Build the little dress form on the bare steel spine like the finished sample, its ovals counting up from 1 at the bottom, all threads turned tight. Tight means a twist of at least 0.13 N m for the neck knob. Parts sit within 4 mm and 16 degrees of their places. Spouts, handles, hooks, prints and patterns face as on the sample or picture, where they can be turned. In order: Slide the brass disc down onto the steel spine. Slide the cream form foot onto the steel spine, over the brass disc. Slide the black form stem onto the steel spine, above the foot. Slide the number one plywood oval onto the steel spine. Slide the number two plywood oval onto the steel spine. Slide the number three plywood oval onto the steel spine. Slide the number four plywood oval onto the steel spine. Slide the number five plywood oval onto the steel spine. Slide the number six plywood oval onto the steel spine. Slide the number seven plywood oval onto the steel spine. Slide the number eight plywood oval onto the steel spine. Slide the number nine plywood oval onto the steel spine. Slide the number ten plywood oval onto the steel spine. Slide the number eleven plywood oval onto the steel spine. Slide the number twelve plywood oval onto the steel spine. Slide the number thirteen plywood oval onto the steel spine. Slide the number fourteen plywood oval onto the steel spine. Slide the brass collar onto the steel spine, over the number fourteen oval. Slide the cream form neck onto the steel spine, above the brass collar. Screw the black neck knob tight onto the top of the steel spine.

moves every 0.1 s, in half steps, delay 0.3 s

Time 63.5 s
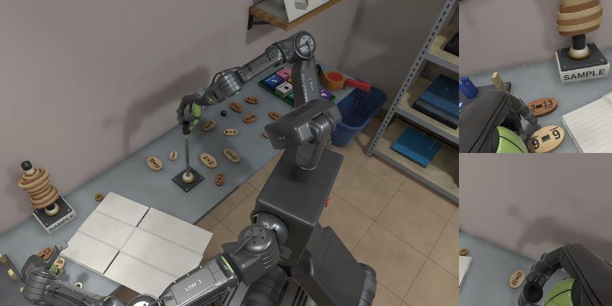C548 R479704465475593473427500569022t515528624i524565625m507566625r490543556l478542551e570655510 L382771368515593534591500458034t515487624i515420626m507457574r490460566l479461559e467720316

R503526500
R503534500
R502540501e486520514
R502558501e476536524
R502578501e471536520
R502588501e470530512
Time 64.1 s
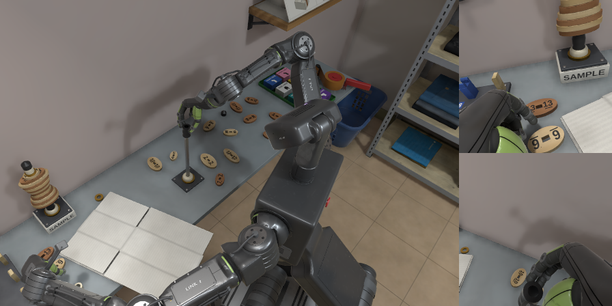C548 R479709465475593472427500568022t515528624i524565625m507566625r490543556l478542551e569656511 L382771368515593534591500458034t515487624i515420626m507457574r490460566l479461559e467720316

R503592500e468530510
R504594501e464536509
R504594501e461540510
R504594501e460544509
R504594501e460552509
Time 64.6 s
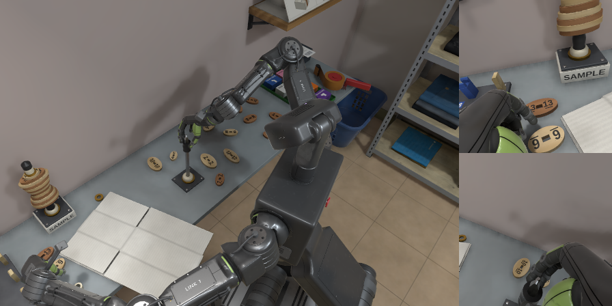C548 R478729465474593472427500568022t516528624i524565625m507566625r490543556l478542551e561665515 L382771368515593534591500458034t515487624i515420626m507457574r490460566l479461559e467720316

R504590501e463562511
R504584501e469566513
R505556504t499511497
R505524504
R506506502
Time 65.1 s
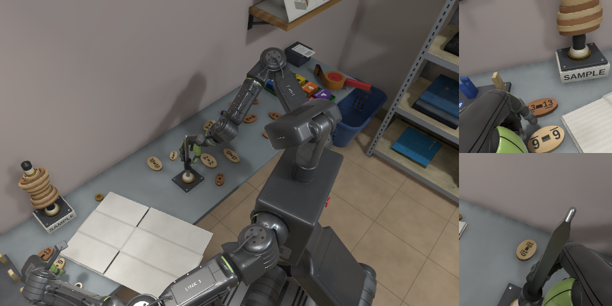C548 R478754465475592472426501568022t516529624i524566625m507566625r490543556l478542551e551678518 L382771368515593534591500458034t515487624i515420626m507457574r490460566l479461559e467719316

hold
hold
hold
Rt498510498e504500498 L502498501e498498499
R505500504e508504499 Le500504497
Re510506500 Le501512496
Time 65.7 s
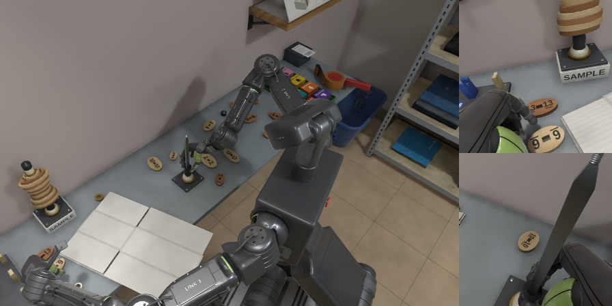C548 R478761465474592472427500568022t516529624i524566625m507566625r490543556l478542551e548684519 L382771368515593534591500458034t515487624i515420626m507457574r490460566l479461559e467719316

Re508506499 L503498500e501514496
R504502501e508506499 L503500500e500512497
Le503506497
L503498500
R505498504
